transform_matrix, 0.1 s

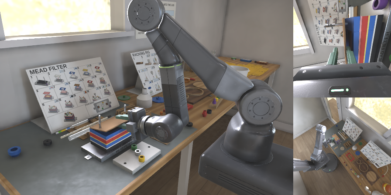R 487 178 116, 98 1 -21, -21 -1 -98, 24. Base. Camera -87 732 522, 58 -73 -36, -77 -63 3
matrix: 0.006 -0.211 0.977 0.487 -1.000 -0.006 0.005 0.178 0.005 -0.977 -0.211 0.116; gripper: 0.024
base: 0.000 0.000 0.000

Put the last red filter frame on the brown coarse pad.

matrix: 0.007 -0.295 0.956 0.486 -1.000 -0.005 0.005 0.178 0.003 -0.956 -0.295 0.117
